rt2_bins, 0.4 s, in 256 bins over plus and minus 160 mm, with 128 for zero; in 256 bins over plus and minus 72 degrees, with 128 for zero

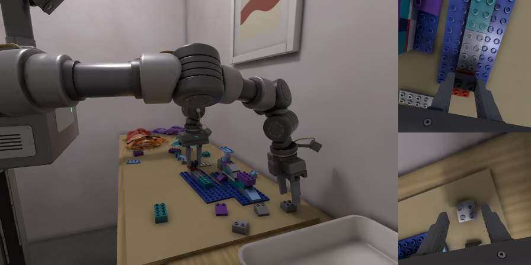R 731 -302 59, 21 -2 -98, -12 -99 -1, 49. L 549 24 72, 0 0 -100, -100 -9 0, 30. Base. Camera 302 -756 361, 32 92 -20, 94 -33 -1

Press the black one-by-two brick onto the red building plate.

0 128 128 128 128 128 128 140 128 128 125 128 128 128 254 128 128 128
